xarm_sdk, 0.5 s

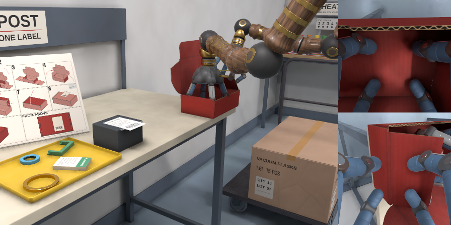R 646 -194 960, -1 57 -82, 69 60 40, 62, tips 0 -42 179, 41 0 178, -1 40 178, -42 0 179. L 645 -23 871, 0 0 -100, -70 71 0, 79, tips 0 49 179, 51 1 179, 0 -49 179, -50 0 179. Base. Camera -37 1197 1264, 56 -78 -29, -81 -59 0
right.set_servo_cartesian([646.2, -194.3, 960.2, 154.1, -23.5, 141.7])
right.set_gripper_position(270)
right.move_thumb(0.0, -41.6, 178.5)
right.move_index(40.8, -0.3, 178.1)
right.move_middle(-1.5, 40.1, 178.1)
right.move_ring(-41.6, 0.0, 179.0)
left.set_servo_cartesian([644.6, -23.0, 870.9, -179.9, -0.1, -135.6])
left.set_gripper_position(343)
left.move_thumb(0.0, 49.2, 178.7)
left.move_index(50.6, 0.5, 178.8)
left.move_middle(-0.1, -49.2, 178.6)
left.move_ring(-50.4, 0.0, 178.6)
base.move(0.0, 0.0, 0.0)

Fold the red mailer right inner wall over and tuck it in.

right.set_servo_cartesian([646.1, -175.5, 936.0, 169.9, -10.0, 136.8])
right.set_gripper_position(282)
right.move_index(42.5, 0.5, 179.4)
right.move_middle(1.0, 43.2, 179.2)
right.move_ring(-41.4, 0.0, 179.2)
left.set_servo_cartesian([644.0, -22.5, 861.2, -179.8, -0.1, -135.6])
left.set_gripper_position(355)
left.move_thumb(0.0, 51.2, 179.7)
left.move_index(49.6, -3.6, 179.8)
left.move_middle(0.3, -49.4, 178.7)
left.move_ring(-54.1, -3.2, 179.9)
